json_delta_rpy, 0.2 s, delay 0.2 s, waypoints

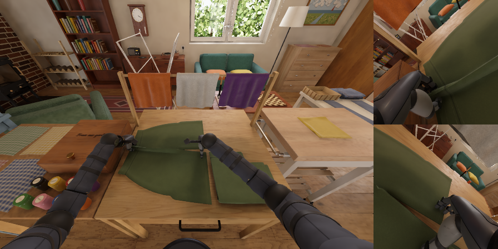R 615 -88 814, 1 0 -100, 100 -1 1, 90, tips 15 -8 123, 21 95 125, 4 99 124, -12 92 122, -28 93 108. L 616 334 815, 2 0 -100, -100 1 -2, 12, tips 16 -37 120, 20 -60 123, 4 -67 124, -12 -68 122, -28 -70 109. Base. Head 0 41. Camera 132 0 1437, 75 0 -66, 0 -100 0

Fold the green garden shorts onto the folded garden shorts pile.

{"right": {"position": {"x": -0.9, "y": -0.8, "z": -2.8}, "rotation": {"roll": 0.0, "pitch": 0.8, "yaw": 0.4}, "grip": 0.72, "thumb": {"thumb_x": 0.1, "thumb_y": 14.6, "thumb_z": 1.3}, "index": {"index_x": 0.0, "index_y": -8.9, "index_z": -0.1}, "middle": {"middle_x": 0.0, "middle_y": -7.0, "middle_z": 1.0}, "ring": {"ring_x": 0.0, "ring_y": -5.3, "ring_z": 0.1}, "little": {"little_x": -0.1, "little_y": -4.5, "little_z": 1.4}}, "left": {"position": {"x": -0.2, "y": 0.1, "z": -2.3}, "grip": 0.05, "thumb": {"thumb_x": -0.8, "thumb_y": 1.1, "thumb_z": 1.4}, "index": {"index_x": 0.8, "index_y": 5.3, "index_z": -0.2}, "middle": {"middle_x": 0.0, "middle_y": 7.3, "middle_z": 0.1}, "ring": {"ring_x": 0.0, "ring_y": 9.4, "ring_z": 0.1}, "little": {"little_x": -0.2, "little_y": 10.6, "little_z": 0.1}}}
